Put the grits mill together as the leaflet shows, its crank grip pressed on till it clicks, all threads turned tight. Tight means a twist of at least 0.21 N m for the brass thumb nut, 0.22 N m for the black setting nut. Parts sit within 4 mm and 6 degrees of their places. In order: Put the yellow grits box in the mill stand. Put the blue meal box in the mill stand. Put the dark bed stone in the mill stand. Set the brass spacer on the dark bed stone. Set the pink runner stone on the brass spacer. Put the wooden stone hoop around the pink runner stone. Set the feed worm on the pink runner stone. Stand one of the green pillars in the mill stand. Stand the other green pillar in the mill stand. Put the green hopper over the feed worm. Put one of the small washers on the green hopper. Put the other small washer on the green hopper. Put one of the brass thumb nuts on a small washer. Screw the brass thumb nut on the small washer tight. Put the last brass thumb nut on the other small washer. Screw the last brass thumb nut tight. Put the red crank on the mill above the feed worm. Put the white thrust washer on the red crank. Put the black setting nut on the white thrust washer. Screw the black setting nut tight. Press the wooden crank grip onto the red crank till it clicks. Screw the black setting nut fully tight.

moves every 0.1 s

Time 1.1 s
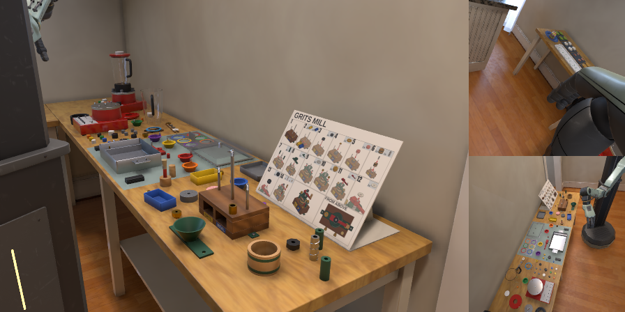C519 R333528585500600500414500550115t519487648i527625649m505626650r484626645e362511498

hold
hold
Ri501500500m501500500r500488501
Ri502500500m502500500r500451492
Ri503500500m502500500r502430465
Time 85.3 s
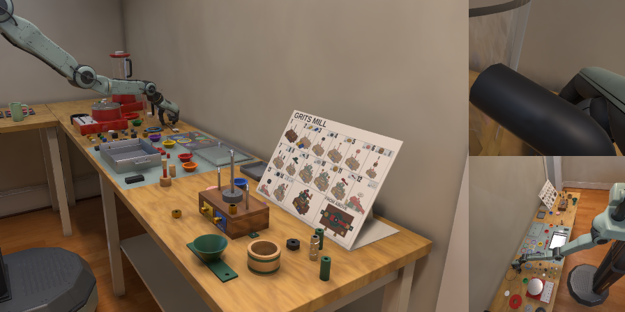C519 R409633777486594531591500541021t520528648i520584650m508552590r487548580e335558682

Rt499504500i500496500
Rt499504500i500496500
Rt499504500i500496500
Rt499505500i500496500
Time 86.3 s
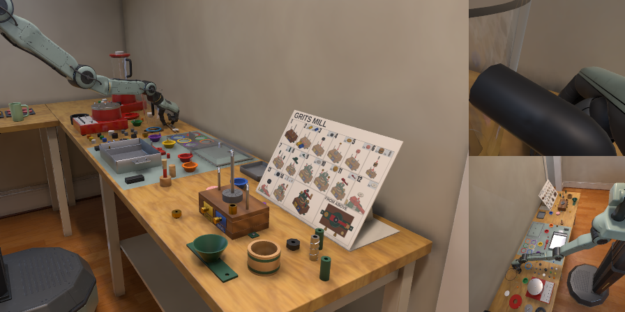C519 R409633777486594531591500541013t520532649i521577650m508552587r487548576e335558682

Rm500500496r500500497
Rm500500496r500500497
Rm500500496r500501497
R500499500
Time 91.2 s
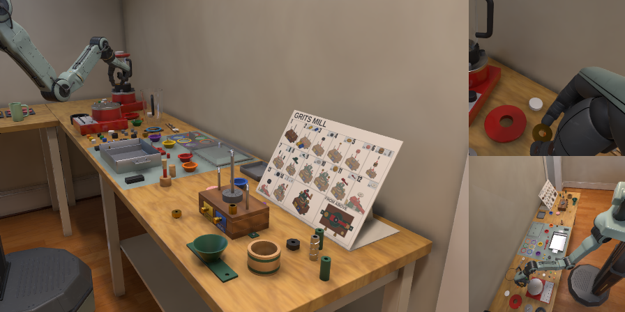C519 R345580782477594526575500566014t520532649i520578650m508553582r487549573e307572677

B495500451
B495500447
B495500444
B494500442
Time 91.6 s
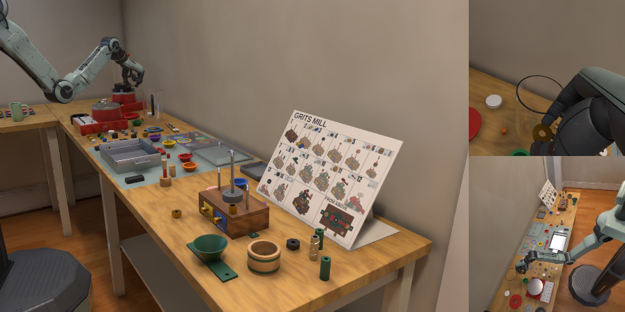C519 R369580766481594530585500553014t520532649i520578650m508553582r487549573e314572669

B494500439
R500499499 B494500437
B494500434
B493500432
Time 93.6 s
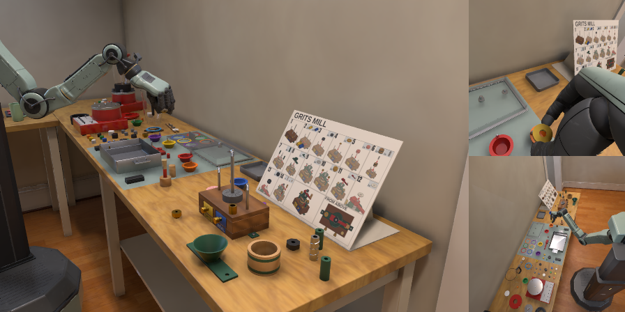C519 R434580612514594532591500458014t519532649i520578650m508553582r487549573e323572605

R499500501 B496500457
R500500501 B497500460
B497500464
B497500468
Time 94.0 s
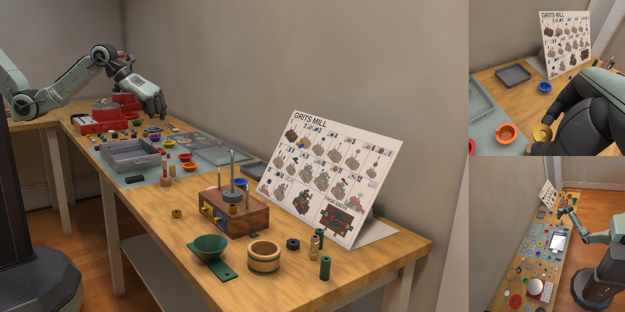C519 R431580591518594530585500448014t519532649i520578650m508553582r487549573e320572597

B497500473
Rt501504499 B498500477
R500500501 B499500482
R501500502 B499500487
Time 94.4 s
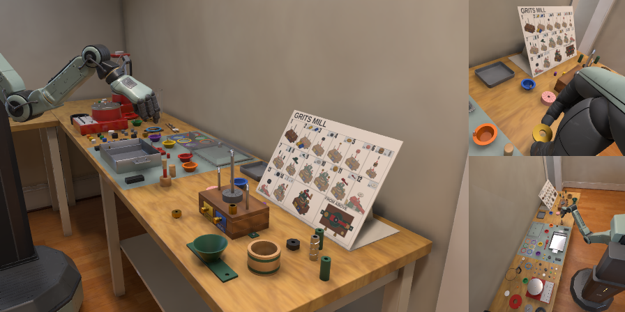C519 R428580581520594529582500442014t520532648i520578650m508553582r487549573e317572593

B499500492
hold
B504500499
B510500500
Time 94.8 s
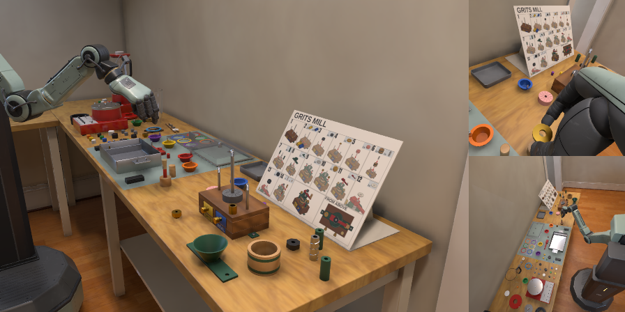C519 R428580579520594528581500441014t520532648i520578650m508553582r487549573e317572592

B518500500
B525500499
B532500498
B538500498
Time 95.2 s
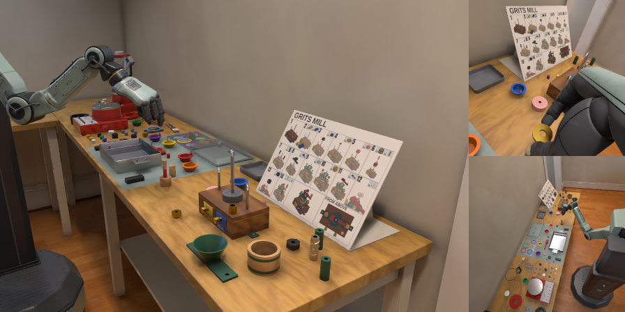C519 R435580570520594528581500442014t520532648i520578650m508553582r487549573e323572584

R500500499 B543500498
B548500498
B553500499
B557500500
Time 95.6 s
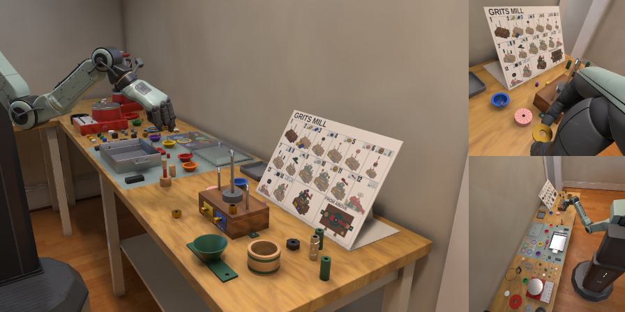C519 R447580551520594528581500441014t520532648i520578650m508553582r487549573e335572566

B560500500
B562500500
B563500500
B563500500
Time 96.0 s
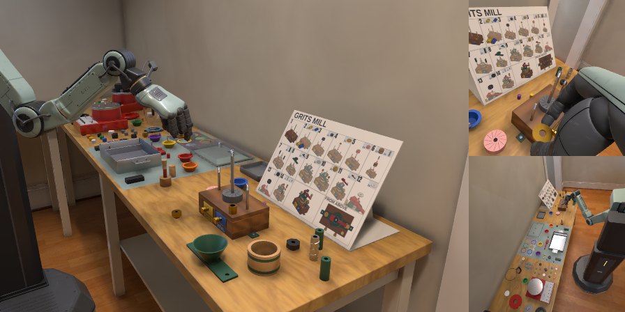C519 R463580528520594528581500442014t520532648i520578650m508553582r487549573e350572544

B563500501
B562500501
B559500501
B556500500
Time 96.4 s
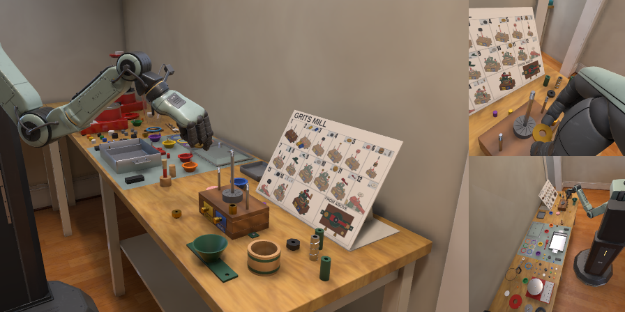C519 R478581507520594529581500442014t520532648i520578650m508553582r487549573e365572522

B552500500
B548500500
B543500500
B537500500
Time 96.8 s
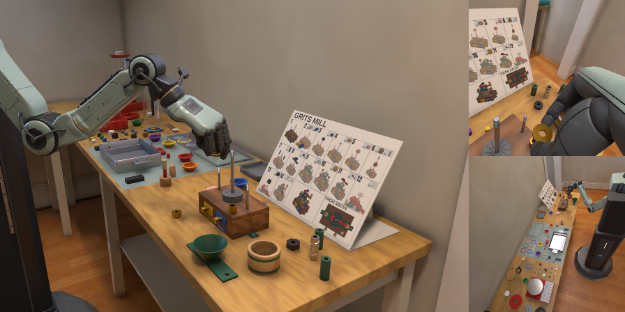C519 R490581490520594529581500442014t520532648i520578650m508553582r487549573e377572504

B530500500
B524500500
B517500501
B510500501
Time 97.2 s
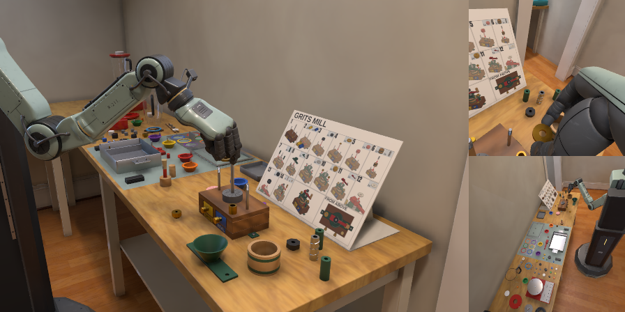C519 R495581482520594529581500442014t520532648i520578650m508553582r487549573e384572495

hold
hold
hold
hold
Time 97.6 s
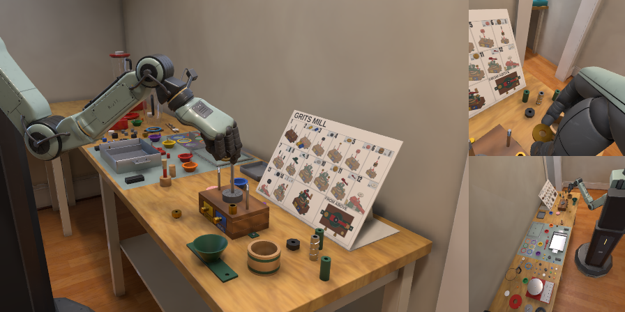C519 R495580482520594528581500442014t520532648i520578650m508553582r487549573e384572494

hold
hold
hold
R501498511500498500500
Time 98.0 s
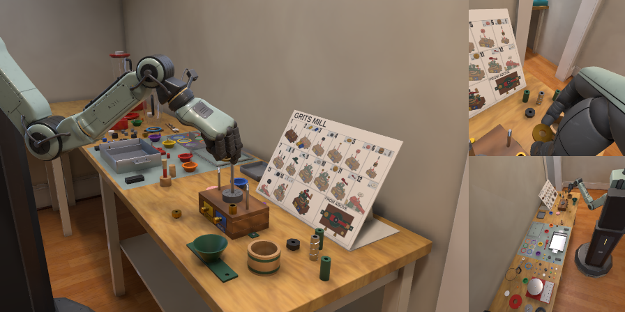C519 R495580482520594529581500442014t520532648i520578650m508553582r487549573e384572494

R504497523500496500500
R506496534500494500500
R507495541500493500500
R506495540500494500500
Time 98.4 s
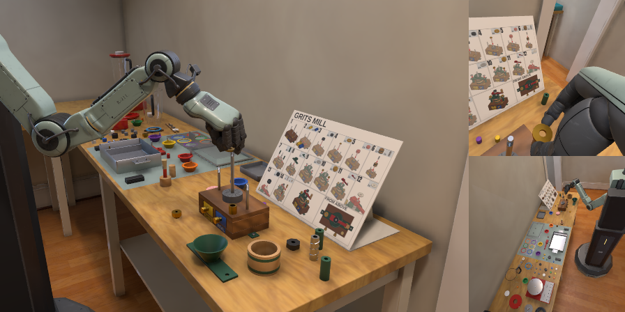C519 R498578498517594530586500450014t520532648i520578650m508553582r487549573e386571499

R505497534500495500500
R504502523500496500500
R502506513500497500500
R501506506
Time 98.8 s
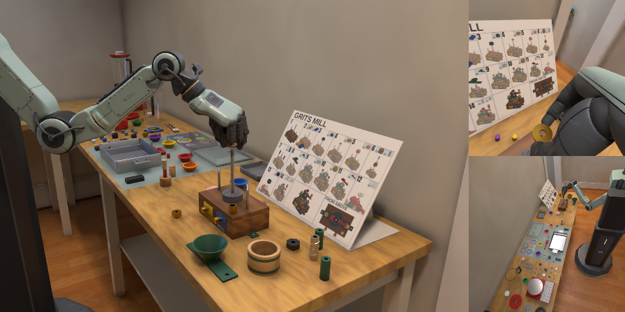C519 R499580507515594530589500454014t520532648i520578650m508553582r487549573e387571503

hold
hold
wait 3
R499499499
hold
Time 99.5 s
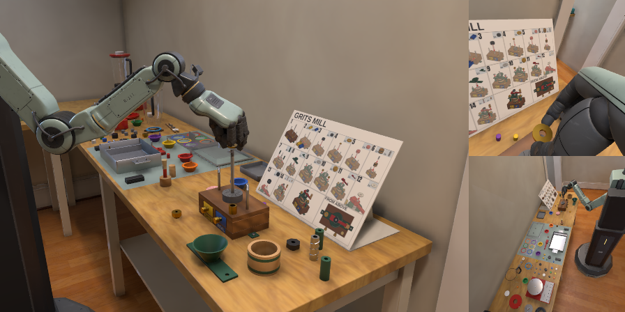C519 R499580507516594531589500454014t520532648i520578650m508553582r487549573e387571503

hold
hold
R500501500
R500504499
R499505499499500499500
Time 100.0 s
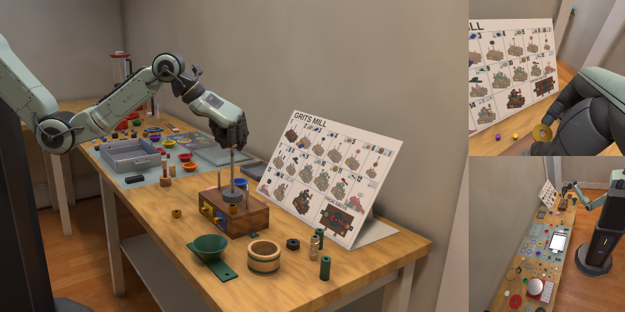C519 R499581507516594531589500454014t520532648i520578650m508553582r487549573e387571503

R499505500
R500505500
R500505500
R500504500
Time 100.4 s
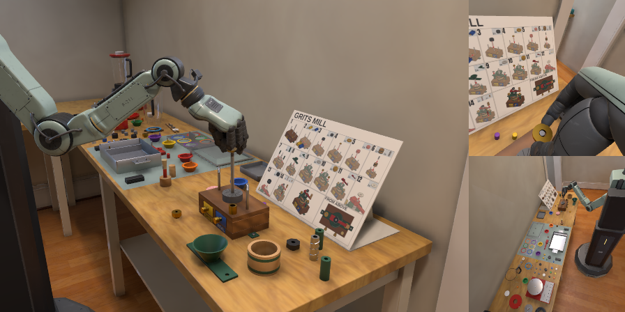C519 R499583507516594530589499454014t520532648i520578650m508553582r487549573e385572503

R500503500
hold
hold
hold
R500511500
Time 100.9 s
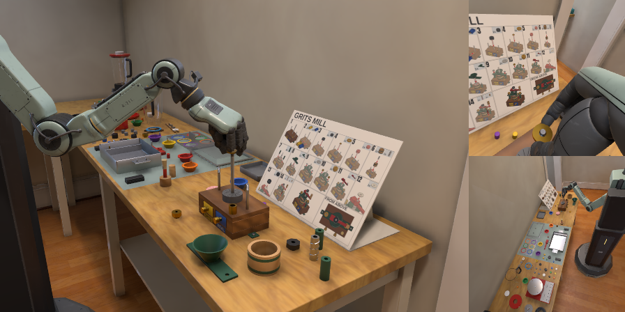C519 R499584507516594530589499454014t520532648i520578650m508553582r487549573e385572503

R500523500
R500530500
R500531500
R500533500
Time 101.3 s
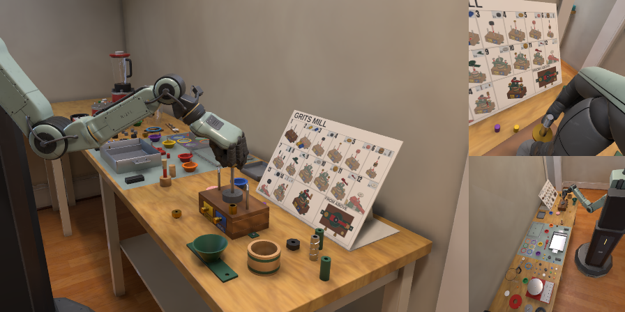C519 R499596507516594530589499454014t520532648i520578650m508553582r487549573e381575503

R500533500
R500528500
R500523500
R499518500
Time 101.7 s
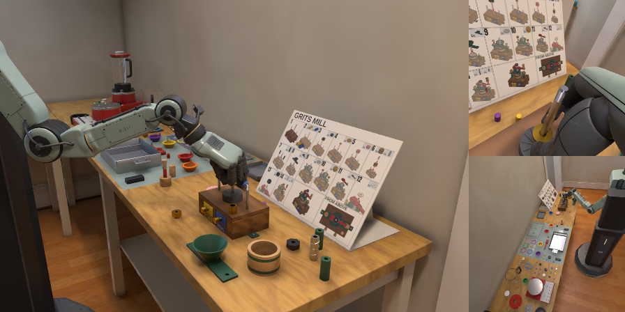C519 R499608507516594530589499454014t520532648i521577650m508553582r487549573e378577504

R499512500
R500505500
R500501500
hold
hold
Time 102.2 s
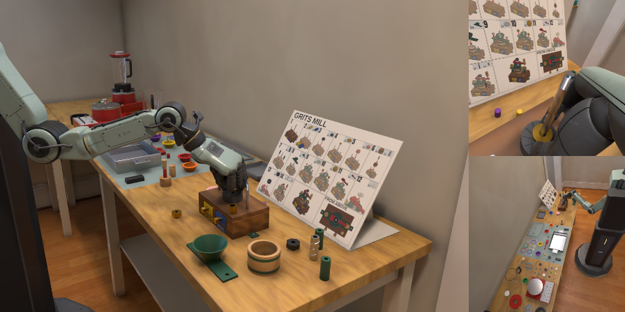C519 R499611507516594530589499454014t520532648i521577650m508553582r487549573e377577504

Rt500502500i500498500
Rt500499500i500499500
Ri500501500
hold
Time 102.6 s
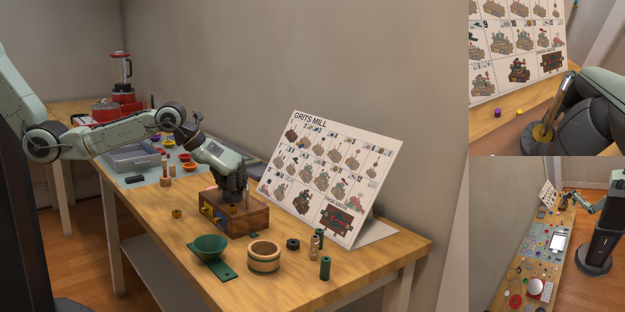C519 R499611507516594530589499454016t520531648i520579650m508553582r487549573e377577504

Rt500499500i500501500
Rt500498500i500501500
Rt500494500i499505500
Rt500492500i499507500m500500503r500499503
Rt499492500r500499505
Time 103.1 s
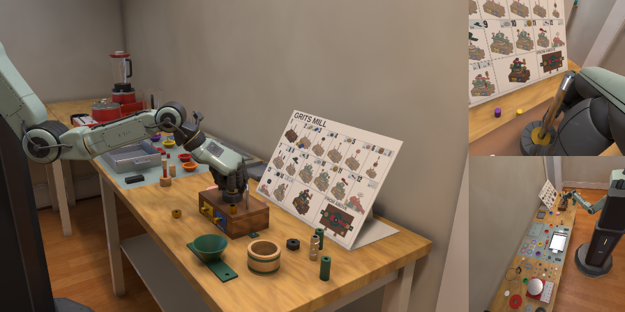C519 R499612507516594530589499454023t520526648i520584650m508553583r487549573e377577504

Rt500498500r500500505
Rt500501501m500500503r500500504
hold
Rt500502500m500500503
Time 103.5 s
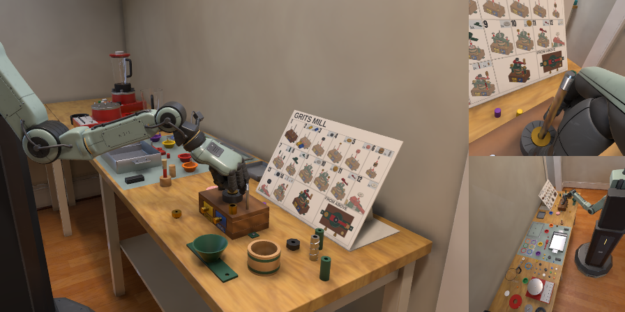C519 R499612507516594530589499454026t520525649i520587650m508553587r487548579e377577504

Rm499500502
R500494500m499500502
R500483500
R500477500m500500501
R500479500
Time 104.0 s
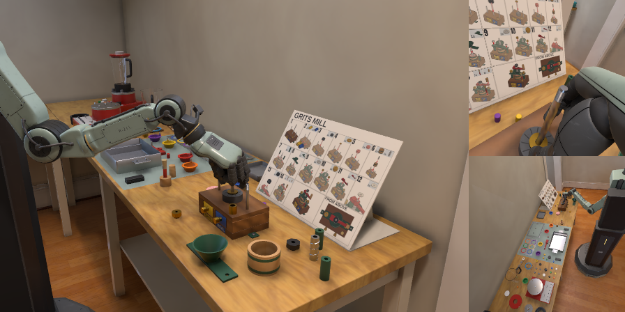C519 R499606507517594530589499454025t520526649i520587650m508552589r487548579e378577504

R500486500
hold
hold
hold
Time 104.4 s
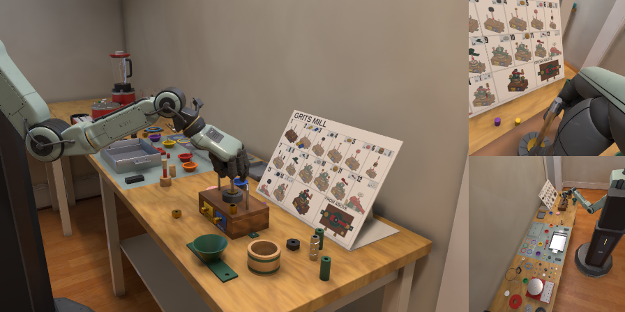C519 R499602507516594530589499454025t520526649i520587650m508552589r487548579e379576504

hold
Rt500499500i500502500m500500501
Rt499491502i501511502m499501512
Rt499477502i504523502m498517541
Rt500469499i507530499m498544554
Rt501472497i506522497m499568542
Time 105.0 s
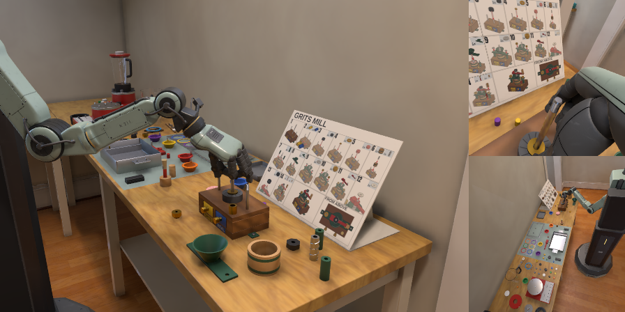C519 R499602507516594530589499454067t519504651i524611652m506569632r487548579e379576504

Ri507515497m502549518
Rm503529502
Rm502512500
Ri501500500
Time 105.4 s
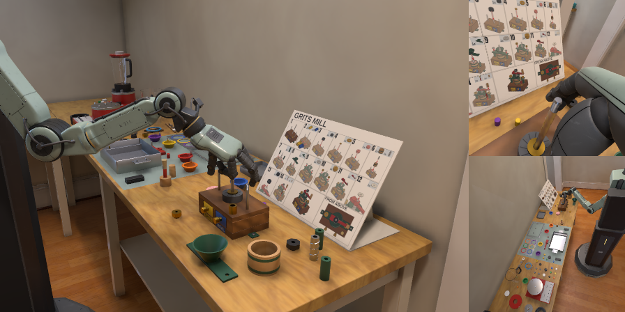C519 R499602507516594530589499454115t520487648i531626649m508623650r487548579e379576504

hold
R499494502500502500500t500503501i500496501m500495500
R497483506500505500500t500506501i500493501m500491500
R495471511500509500500t500509501i500491501m500489500
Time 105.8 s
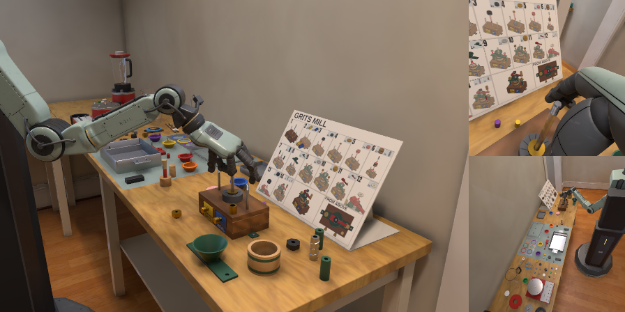C519 R498599508518594529587499451112t520490648i531621650m508621650r487548579e379576504

R493461516500512500500t500510500i500491500m500489500
R492456519500514500500t499510500i500490500m500489500
R491454523500515501500t499510500i500490500m500489500
R488460530500516501500t500511500i500490500m500495500
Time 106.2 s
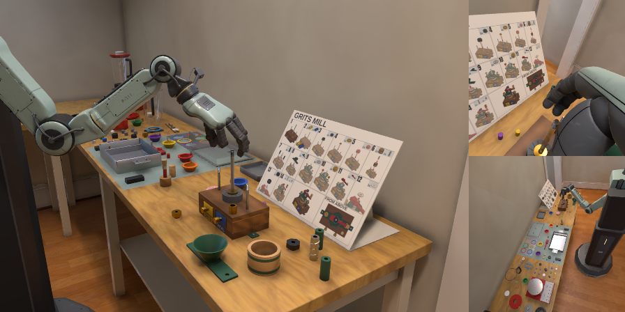C519 R495581515524594525575499434085t519503649i531608650m508606650r487548579e383574511

R484470538500517501500t500504500i500497500m500495500
R481485545500518501500t500503500i500497500
R480499548500518501500i500500499m500498500
R482516544500517501500t500506500i500497500m500498499r500500498
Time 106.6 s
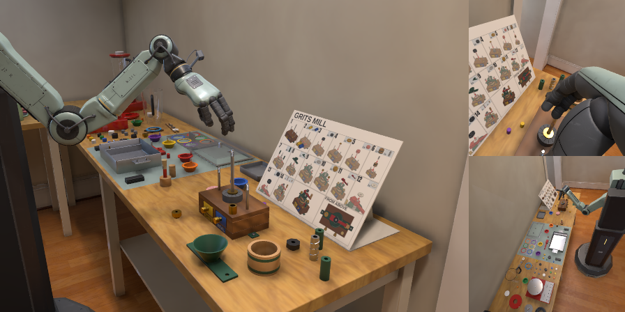C519 R487573533529594519555499417074t519509649i531602650m508602650r487548579e384571524

R485531536500517501500t500501500i500499500m500499500r500500501
R489542527500517501500t500501500i500498500m500499500r500500501
R492548519500516500500t500499500i500500499m500501500
R494550515500515500500i501500500
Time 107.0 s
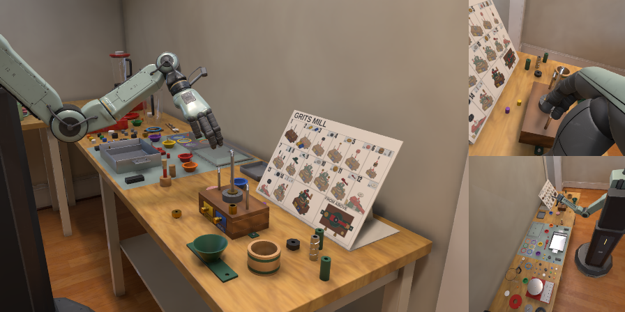C519 R482590545533594510532499405070t519511649i530600650m508601650r487548580e379572532

R494549513500515501500i500501500
R495545513501513500500
R496539511501511500500
R496531508500509500500
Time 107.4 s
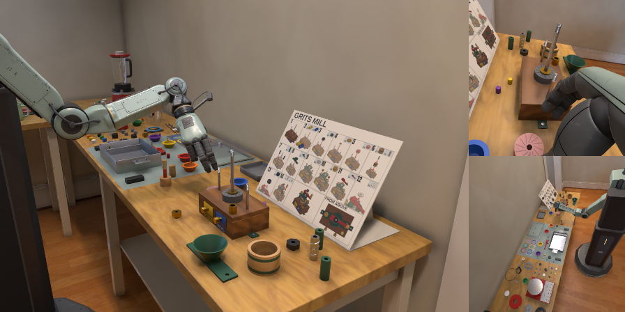C519 R480610551534594504512500401071t519511649i531601650m508602650r487548580e379571536

R497522505500507500500
R498513504501504500500
R499505502
R500501500500500501500
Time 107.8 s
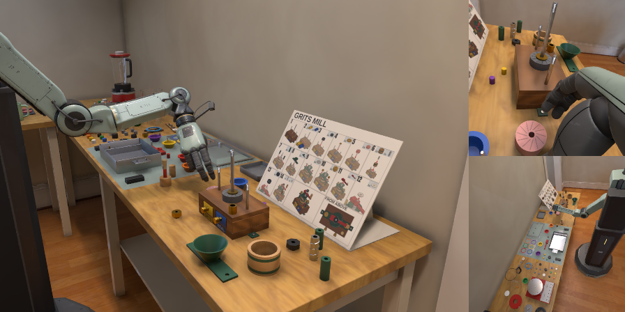C519 R479617552535594502505500400071t519511649i531601650m508602650r487548580e380569538

hold
R500500500500500500500
hold
hold
R503507497
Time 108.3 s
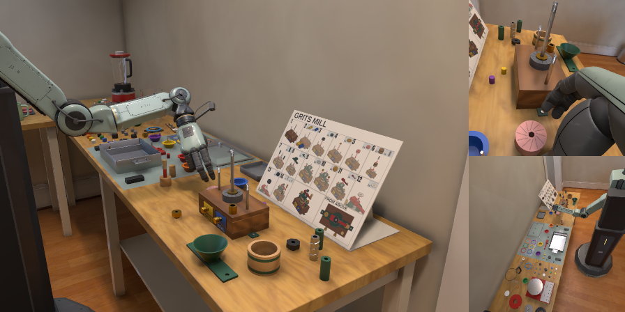C519 R479617552534594502505500400071t519511649i531601650m508602650r487548580e380569538

R506515493
R508520491
R509521491
R507520493
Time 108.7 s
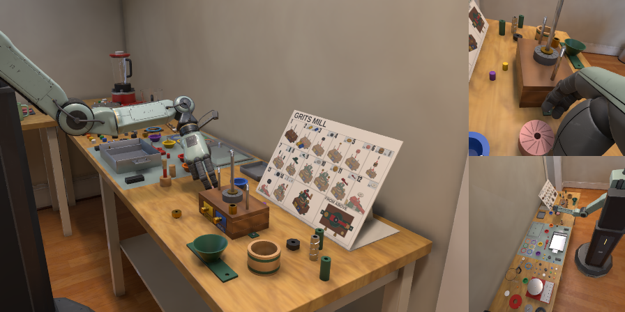C519 R483625549534594501505500400071t519511649i531601650m508602650r487548580e382568537

R504517496
R501514498
R499512499
R499507500
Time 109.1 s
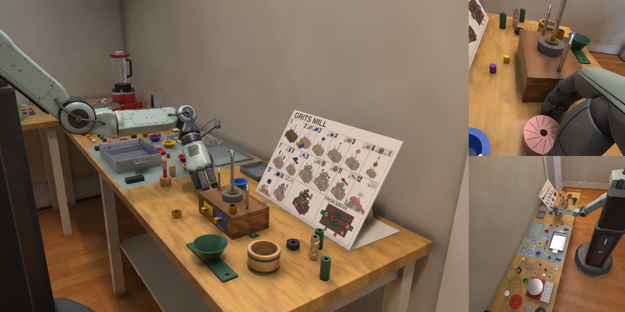C519 R484632548534594501505500400071t519511649i531601650m508602650r487548580e384567537

hold
hold
R500501500t500501500i500498500m500498500
Rt500504500i500495500m500495500
Ri500495500
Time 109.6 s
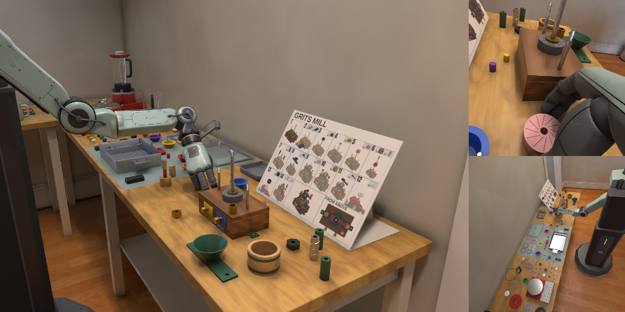C519 R484632548534594501505500400067t519513649i530598650m508599650r487548580e384567537

Rt500504500i500495500m500495500
Rt500504500i500495500m500495500
Rt500504500i500495500m500495500
Rt500504500i500495500m500495500
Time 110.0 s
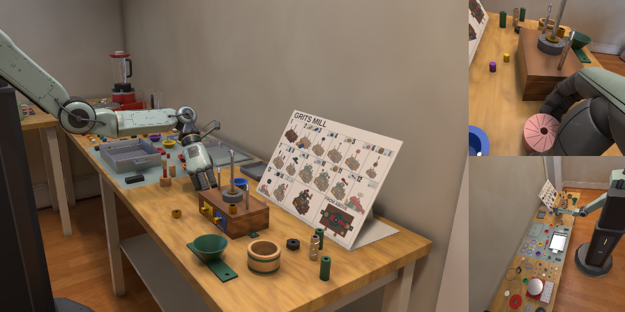C519 R484632548534594501505500400056t520518649i530592650m508595650r487548580e384567537

Rt500504500i500495500m500495500
Rt500499500i500495500m500495500
Ri500499500m500496500
R500500500i500501500m500496501
Rm500496500
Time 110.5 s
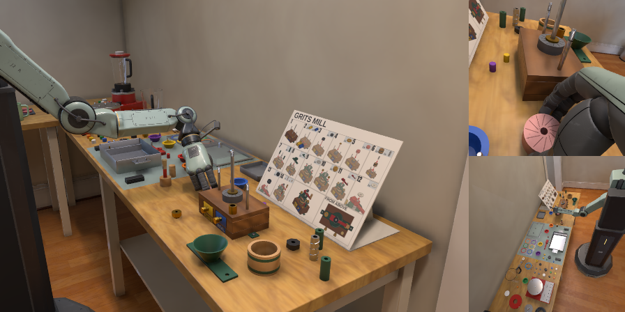C519 R484632548534594501505500400053t519517649i531589650m509589650r487548580e384567537

Rt500501500i500499500m499500500
Rt500506499i500497499m500498499r500500499
Rt501511499i500495500m500496499r500500496
Rt501514498i500494499m500494498
Rr500500496
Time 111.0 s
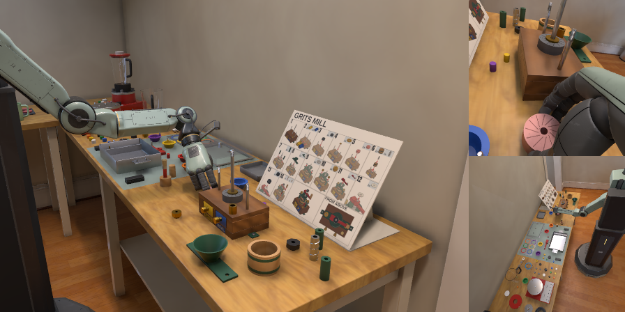C519 R484632548534594501505500400049t520520649i531588650m509588649r487548577e384567537

Rt501513499i499493499m499493499r500500497
Rr500500497
Rt501513498r500501497
Rr500501497
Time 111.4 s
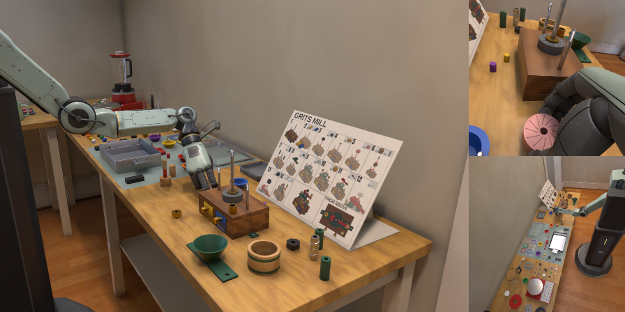C519 R484632548534594501505500400049t520520649i531588650m508588650r487549573e384567537

hold
Rt500513498r500501497
R499494501
R498483502501499500500
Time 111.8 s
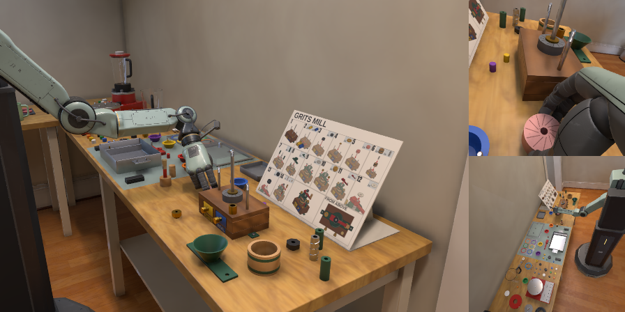C519 R483632548534594501505500400049t519520649i531588650m508588650r487550569e383567537

R493474509501495500500r500501498
R484471519500490500500
R478471526499486499500
R475471530500484499500
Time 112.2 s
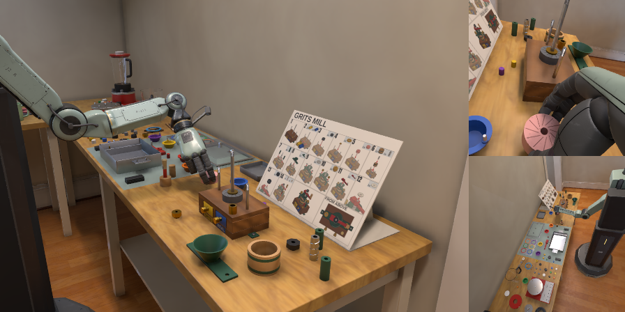C519 R477620555534594506519500402049t519520649i531588650m508588650r487551567e375573536

R473471533500483500500
R472471533500482500500
R473471533500481500500
R473471533500481501500
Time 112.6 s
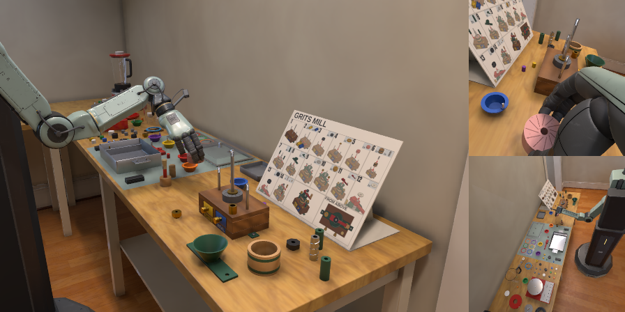C519 R465607570531594515544500410049t519520649i531588650m508588650r487551567e365578536

R473472532500481501500
R474472532500481500500
R474472532501482500500
R474472533501482500500
